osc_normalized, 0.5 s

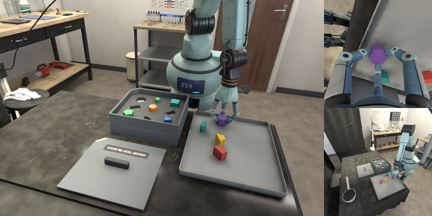R 297 179 796, 1 1 -100, 100 3 1, 37, tips 0 -27 147, 23 13 147, -22 13 147. Base. Camera 1091 143 1280, -83 -23 -51, -29 96 3

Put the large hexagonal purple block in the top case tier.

[0.005, -0.019, 0.084, 0.000, 0.000, 0.000, 0.72, 0.000, 0.026, -0.012, -0.035, -0.020, -0.021, 0.033, -0.018, -0.014, 0.000, 0.000, 0.000]
